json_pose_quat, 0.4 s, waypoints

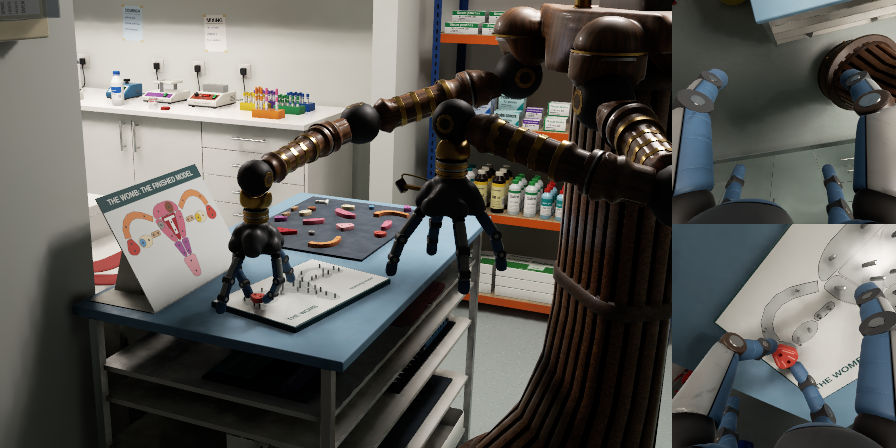R 818 51 48, 0 0 -100, -70 72 0, 34, tips 0 -26 179, 125 0 172, 0 27 178, -125 0 172. L 479 431 234, 0 0 -100, -2 -100 0, 195, tips 0 110 179, 110 0 179, 0 -110 179, -110 0 179. Base. Camera 964 1904 774, -17 -94 -29, -98 17 1
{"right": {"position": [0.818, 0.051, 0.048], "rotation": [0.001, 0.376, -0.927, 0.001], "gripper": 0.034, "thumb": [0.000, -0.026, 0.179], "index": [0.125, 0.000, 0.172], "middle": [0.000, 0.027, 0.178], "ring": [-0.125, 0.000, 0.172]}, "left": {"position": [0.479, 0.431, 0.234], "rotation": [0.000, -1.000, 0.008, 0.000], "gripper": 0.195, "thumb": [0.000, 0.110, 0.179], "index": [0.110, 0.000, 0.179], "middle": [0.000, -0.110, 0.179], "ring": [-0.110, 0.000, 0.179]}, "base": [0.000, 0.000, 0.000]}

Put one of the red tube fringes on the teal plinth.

{"right": {"position": [0.821, 0.055, 0.048], "rotation": [0.001, 0.372, -0.928, 0.002], "gripper": 0.019, "thumb": [0.000, -0.022, 0.177], "index": [0.126, 0.000, 0.172], "middle": [0.000, 0.022, 0.176]}, "left": {"position": [0.479, 0.432, 0.234]}}
